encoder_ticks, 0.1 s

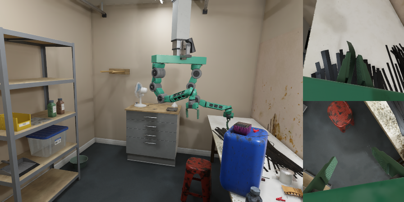R joints -27 -14 48 79 132 139 -147, 401 -11 287, 2 10 -99, 85 53 7, 104. L joints 56 -20 31 72 107 92 59, 94 673 131, -49 51 -71, 72 69 -1, 17. Torso joints 497. Base. Camera 1933 -898 742, -94 29 -18, 29 96 3
1743,1884,2593,2947,3546,3631,378,104,2685,1819,2400,2869,3271,3089,2717,17,497,0,0,2048

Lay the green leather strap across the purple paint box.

1743,1884,2593,2946,3545,3632,378,104,2738,1885,2343,2792,3301,2976,2773,17,497,0,0,2048
